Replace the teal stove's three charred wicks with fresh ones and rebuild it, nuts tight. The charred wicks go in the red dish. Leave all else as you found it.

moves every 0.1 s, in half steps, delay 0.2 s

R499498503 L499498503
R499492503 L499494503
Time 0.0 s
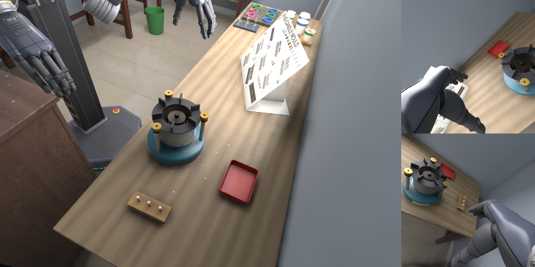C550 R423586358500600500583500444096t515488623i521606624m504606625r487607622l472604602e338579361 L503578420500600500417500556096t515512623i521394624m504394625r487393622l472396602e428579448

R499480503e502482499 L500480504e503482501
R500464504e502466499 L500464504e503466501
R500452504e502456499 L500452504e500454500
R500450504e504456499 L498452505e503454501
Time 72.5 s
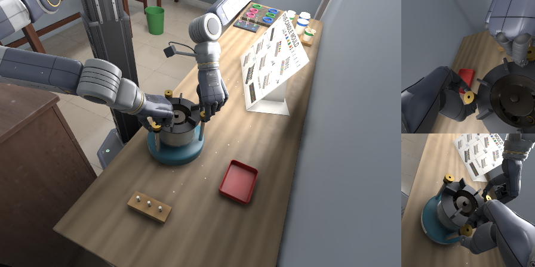C550 R482619353500600500574500567010t515530624i515565625m507545563r489543556l478541550e386565338 L517619367500600500462500593011t515471624i515436625m506455563r490457556l478458551e558546451

R497500503500418500500 L499500503500420500500
R497500503498436501500e568488503 L499500503502436499500e468504440
R497500503498454501500e551478504 L499500503502452499500e472498455
R497500503498474501500 L499500503500474500500
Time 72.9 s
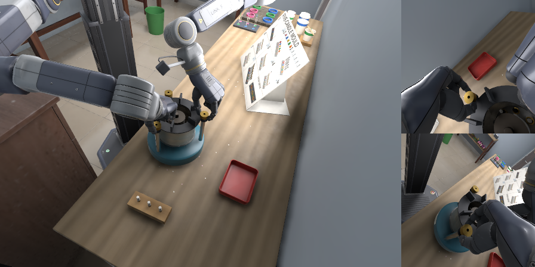C550 R482619353501600501519499598010t516529624i515565625m507545563r489543556l478541550e404567338 L517619367500600500415500552011t515471624i515436625m506455563r490457556l478458551e551547434

L499500503500490500500
R497500503500498500500
hold
hold
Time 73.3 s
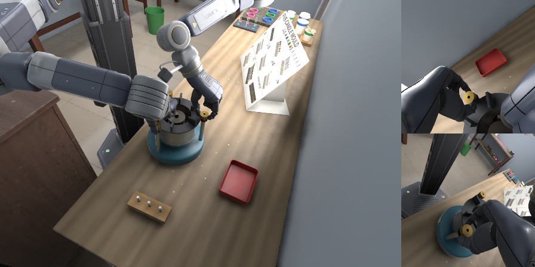C550 R482619353500600500503500600010t516529624i516564625m507545563r489543556l478541550e410564338 L517619367500600500407500536011t515471624i515436625m506455563r490457556l478458551e548547428

R496498501t501518494i502482494 Lt503482495i503518494
R496498501498504501500t500507498i501493498 L499498503500502500500t501493498i501508498
R498500501498516501500t500499500i501500500 L496498501500516500500t500501500i500499500
R498498501500534500500t500498500i500502500 L496500501500534500500t500502500i500498500
R498498501500554500500t500497500i500502500e449502496 L499500503500552500500t500503500i500498500e523488542
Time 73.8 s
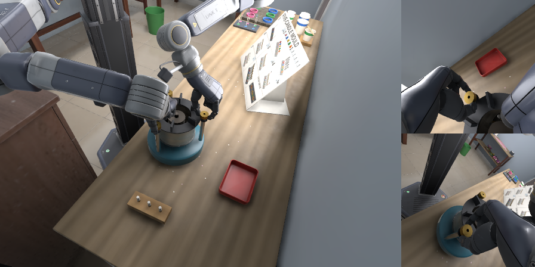C550 R482619353500600500505500600012t515528624i515565625m507545563r489543556l478541550e410564338 L517619367500600500408500538012t515472624i515435625m506455563r490457556l478458551e548547428

R498500501500570500500t501497500i500503500 L499498503500568500500t500504500i500497500
R498500501500586500500t500496500i500504500m500499504r500500503l500499503e418494500 L499498503500586500500e536488580
R499498503499596498500m500498507r500499503 L499498503498596501500i500498500m500500501r500501501l500500501
R499496503499592498500t500499500i500501500m500498507r500498507l501498506e426470508 L499498503498592501500i500499500m500501505r500502504l500502504e525492580
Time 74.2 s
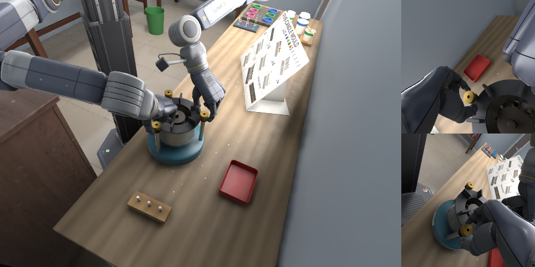C550 R482619353500600500547500588017t515525624i515569625m507545563r489543556l478541551e400565337 L517619367500600501433499574018t515476624i515431626m506455563r490457556l478458551e553545437

R499498503500584500500m500500506r500499504l501499503 L501498502498584501500i500499500m500502507r500501503l500501503
R499498503500574500500m500501504r500500504e469444508 L503500501500576500500m500502508r500501506l501502505
R501498502501566497500m500500502l501500502e491418510 L502500499501566502500m500502504l500500503
R500500500501562497500m500500502r500500502l500500503e504416511 L502498499499562503500m500500502l500500503
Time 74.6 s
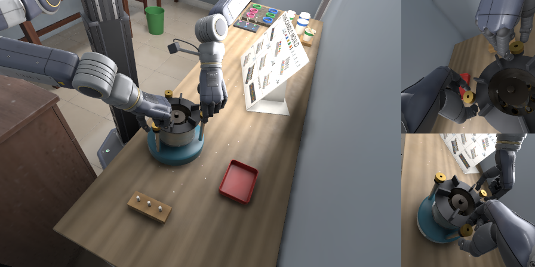C550 R482619353499600500592501540019t515523624i515571625m507543572r490541562l478539556e384558339 L517619368501600501494499600019t515477624i515430626m506457568r490458559l478460554e558543454

R498500501500560500500r500500502l500500502e507448508 L500498500498560501500m500499502r500500502e514562520
R500498504500558500500l500500502e504490500 L498496501497560499500r500500502l501500501e515598511
R500498504500560500500r500499501l501500501e508528493 L497498503500560500500r500500502l501500501e506610500
R501498502500568500500e516544487 L499500503500568500500m500499502
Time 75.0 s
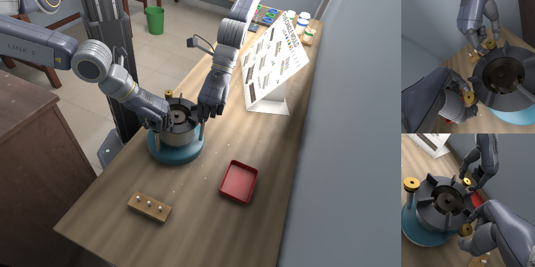C550 R482619353500600500600500495019t515523624i515571625m507543574r490541565l478539559e383543341 L517619367500600500539500592019t515477624i515429626m507457572r490459564l478460558e560548459

R500498500500578500500 L498502501500578500500r500501501l500501501
R500498500500590500500 L498500501499588498500
R502498499499598498500e595512491 L499500503499596498500e477516421
R500500500497592499500 L499500503500592500500
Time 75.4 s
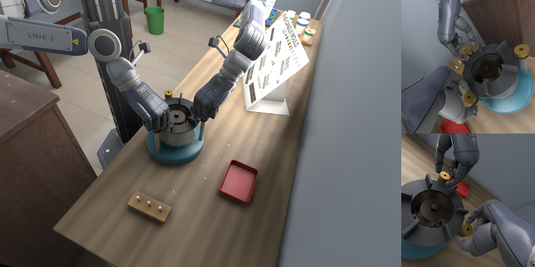C550 R482619354499600500583501444019t515523624i515571625m507543574r490540566l479539559e387549339 L517619367500600500581500559019t515477624i515429626m507456574r490460566l478461559e560567456

R498500501498580501500e594506504 L499498503500580500500
R499500503501564502500e573500506 L499498503500562500500
R499498503501546502500e558494510 L498498501499546498500e479480452
R497498503500526500500 L496498501499526498500
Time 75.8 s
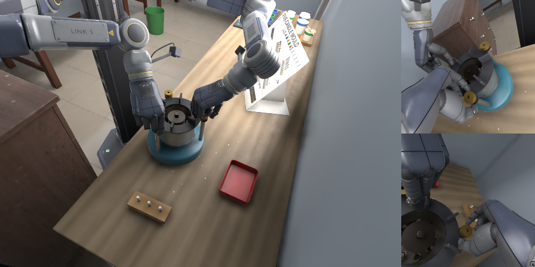C550 R482619353501600500533500406019t515523624i515571625m507543574r490540566l479539559e406552338 L517619367500600500600500499019t515477624i515429626m507456574r490460566l478461559e555569440

L499498503
hold
hold
Rt500503500i500497500 Lt500498501i500504500
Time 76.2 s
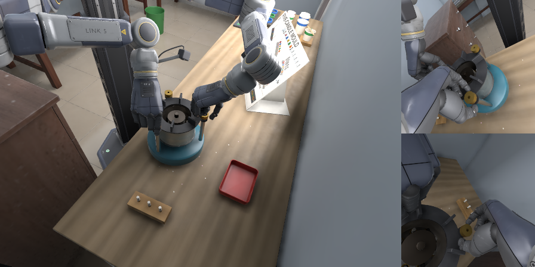C550 R482619353501600500517500401019t515523624i515571625m507543574r490540566l479539559e413551339 L517618367500600500598500482019t515477624i515429626m507456574r490460566l478461559e552567434

Rt500505500i500495500 Lt500496501i500506500
Ri500495500 Lt500496500i500506500
Rt500504500i500495500 Lt500494500i500505500
Rt500499500i500499500 Lt500495499i501505499m500500499l501500500
Rt500507498i501492497m500500499r500500499l500500499 Lt501488497i502513496m500500497r500499498l501500498
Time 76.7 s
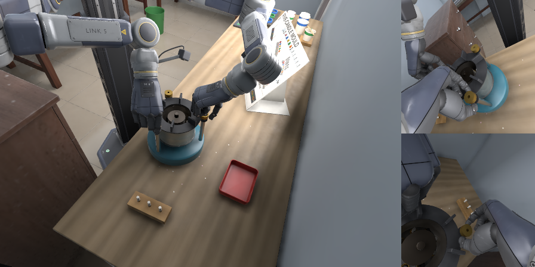C550 R482619353500600500517500401013t515527624i515567626m507543574r490540566l479539559e413551339 L517619367500600500598500483014t515474625i515434626m507456574r490460566l478461559e552567434

Rt501515496i502484495m500500497r500500497l500500497 Lt502481494i503520493r500500497
Rt502521494i503479493 Lt502480493i503520492m500500497r500500497l501500497
R499498503498498501500m500500497r500500497l501501497 L499498503500498500500t502478493i504522492m500500497r500500497
R499498503498486501500t501520493m500500497r500500497 L499498503500486500500m500500497r500500497l501499498
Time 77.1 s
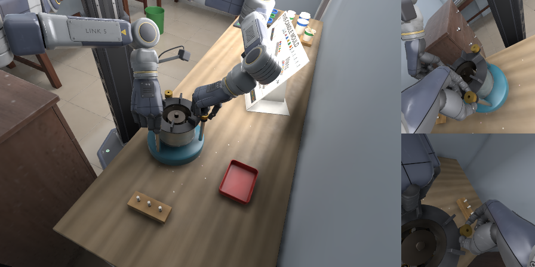C550 R482619353500600500517500401010t515529624i515565625m507543572r490540564l478539557e413551339 L517619367500600500598500483010t515471624i515436625m507456572r490460564l479461557e552567434

R499498503500468500500i503480493m500500497l501501498 L499498503500468500500m500500497r500500497l500500498
R499498503502448499500m500500497r500501497l500500498e444488494 L499498503500448500500m500500497r500500497l500500498e522502545
R498498501500432500500 L499498503500432500500
R498500501500418500500m500500497r500501497l500500498e412490500 L499498503500420500500t504478493m500500497r500499497l500499498e526496571
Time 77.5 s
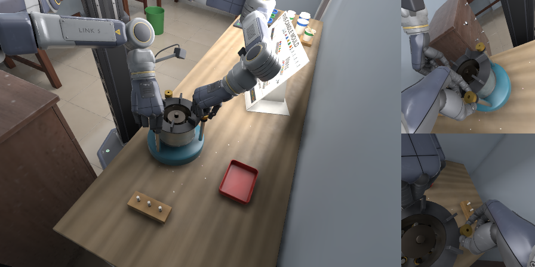C550 R482619353500600500533500406010t515529624i515565625m507543569r490540560l479540555e410551338 L517619367500600500600500500010t514471624i516436625m507456568r490460560l479461554e554567437

R499500503500412500500 L499498503500412500500
R497498503500416500500m500500497r500501498l500501498e422490509 L499498503500416500500m500500497e518474562
R498500501502426499500 L499498503498426501500m500499498r499499499l500499499
R498500501502432499500e461488509 L499498503497432499500
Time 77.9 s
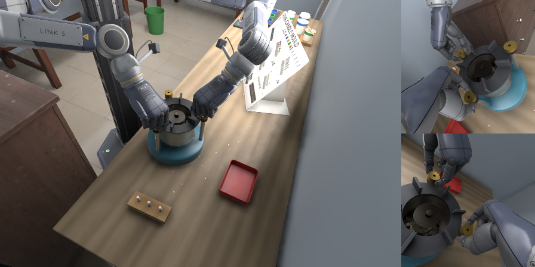C550 R482619353499600499582500442009t515530624i515565625m507543565r490541557l478540552e392548338 L517619367500600501582500557010t514471624i516436625m507456565r490459557l479460552e559566452

R498498501502436499500m500501499r500501499l500501499 L499500503499436498500
R498500501499438498500 L499500503500436500500r500498499l500499499e496432501
R498500501499438498500 L497500503500438500500
R498498501500436500500 L496500501500438500500e495474487
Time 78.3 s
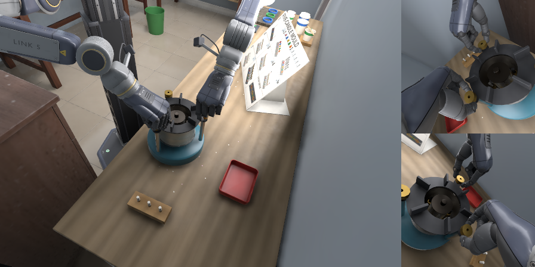C550 R482619353499600500599501489010t514529624i515565625m507544563r490542556l478542551e383545340 L517619367501600500544500590011t516471624i516436625m507455563r490458557l478459551e561556460

R499498503500434500500 L496500501501434502500
R499500503500432500500 L499500503501430502500
R499500503500428500500 L498500501500428500500
R498500501500426500500e553536492 L498498501500426500500e485508439
